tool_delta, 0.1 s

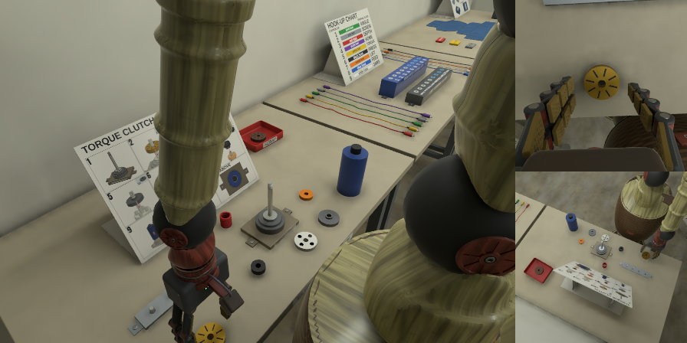R -101 587 316, 0 100 0, 66 0 75, 74. Base. Camera 638, -1 60 80, 100 2 0

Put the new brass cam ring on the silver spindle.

R501501507 B500500500
